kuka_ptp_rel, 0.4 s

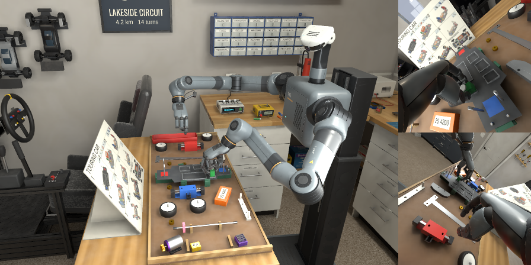R joints 60 59 -46 85 111 -80 -59, 605 -191 137, 0 0 -100, -4 100 0, 13, tips 16 26 123, 25 68 124, 6 43 75, -13 40 67. L joints 33 48 -53 131 20 -91 74, 499 90 70, 0 -1 -100, -100 -4 0, 14, tips 17 -33 123, 25 -63 124, 6 -63 124, -13 -42 57. Torso joints 658. Base. Camera 670 1166 737, -10 -91 -41, -99 10 1

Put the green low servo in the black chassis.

R: PTP_REL {A1 0.08, A2 -0.17, A3 -0.05, A4 -0.29, A5 -0.03, A6 -0.08, A7 -0.09}
R: GRIP(13.6)
L: PTP_REL {A1 -0.62, A2 0.02, A3 -0.55, A4 -0.71, A5 -0.83, A6 1.10, A7 0.01}
L: GRIP(0.0)
L: SET_thumb({thumb_x 2.4, thumb_y -7.7, thumb_z -6.7})
L: SET_index({index_x -1.0, index_y 4.6, index_z -2.5})
L: SET_middle({middle_x 0.0, middle_y 4.2, middle_z -3.0})
L: SET_ring({ring_x -0.2, ring_y -1.4, ring_z -0.2})
